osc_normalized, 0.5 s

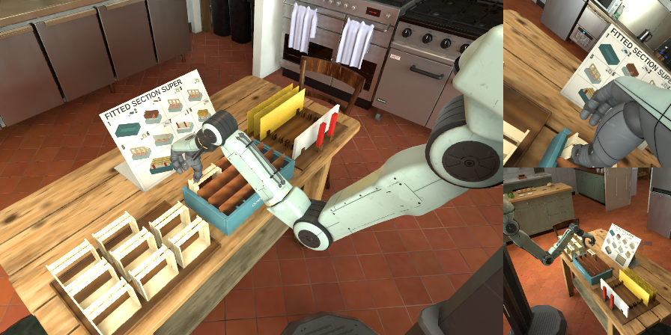R 564 382 160, 2 1 -100, 86 51 2, 44, tips 19 25 149, 31 88 150, 8 88 150, -13 49 80. Base. Camera -170 447 871, 68 -25 -69, -32 -95 2

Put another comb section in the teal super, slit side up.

[-0.296, 0.677, 0.007, 0.003, 0.002, 0.005, 0.24, 0.000, 0.000, 0.000, 0.000, 0.000, 0.000, 0.000, 0.000, 0.000, 0.000, 0.000, 0.000, 0.000, 0.000, 0.000]
